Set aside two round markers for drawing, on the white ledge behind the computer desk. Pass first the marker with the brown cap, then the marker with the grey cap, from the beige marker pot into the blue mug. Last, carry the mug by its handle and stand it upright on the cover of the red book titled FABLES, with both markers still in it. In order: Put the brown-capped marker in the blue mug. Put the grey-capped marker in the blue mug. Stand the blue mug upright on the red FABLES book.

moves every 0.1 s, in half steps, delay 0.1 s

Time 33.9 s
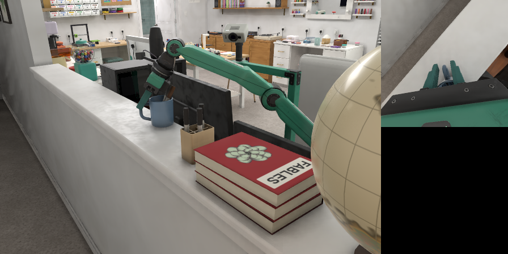C522 R453584502444583503504499600017

R493508519
R498502510498504499500
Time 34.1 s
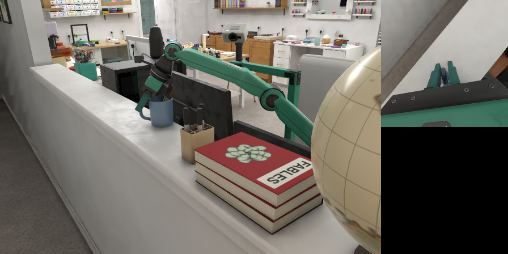C522 R452585504444583504506500600018

hold
R501500503500500500483
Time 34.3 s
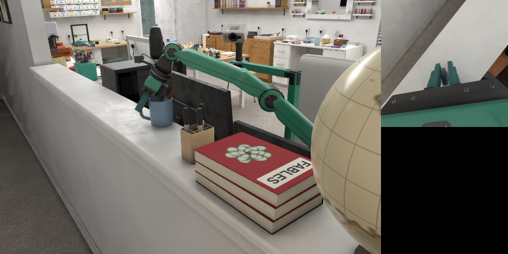C522 R452585504444583504507500600018

hold
hold
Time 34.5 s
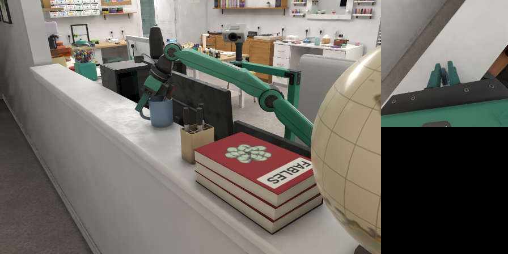C522 R452585505444583504507500600011

hold
hold
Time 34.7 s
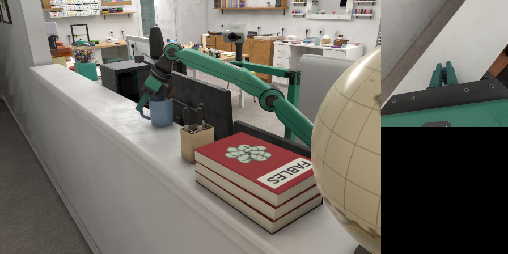C522 R453585505444583504507500600011

hold
R511486498
R527468496
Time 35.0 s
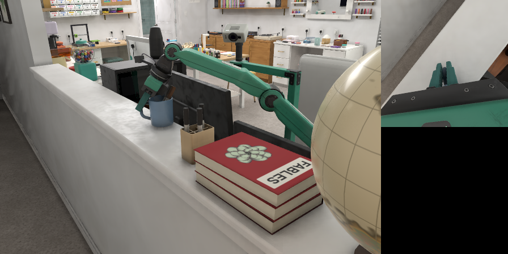C522 R453585505444583504507500600011

R549442489
R568426479501498498500
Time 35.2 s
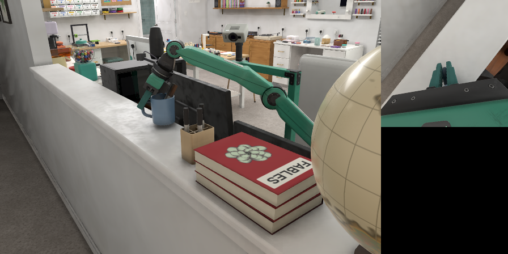C522 R456581504443582504507500600011

R577422457501494498500
R582426433501488498500
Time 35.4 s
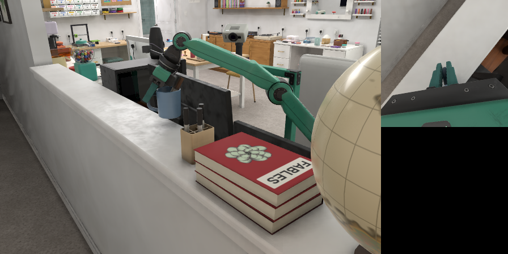C522 R463573501444582503505500600011

R583432414501484498500
R583434408501482498500
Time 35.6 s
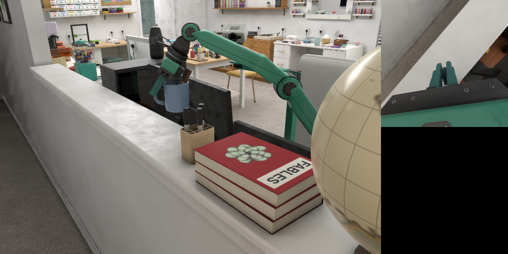C522 R470567494443582501501500600011

R582436403499482497500
R582438403499480497500
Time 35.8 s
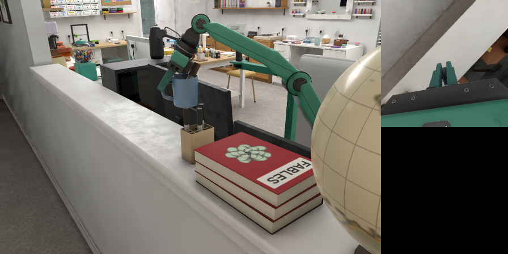C522 R478561486444583497495500600011

R582438403500480500500
R581438402500478500500
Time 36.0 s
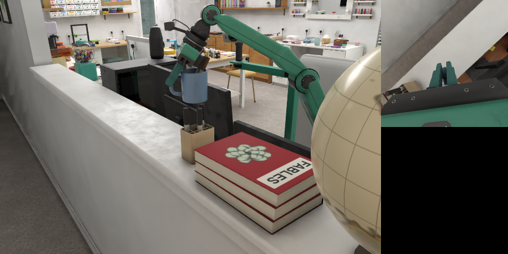C522 R485556478444583494489500599011

R581438401500476500500
R580442398501474498500
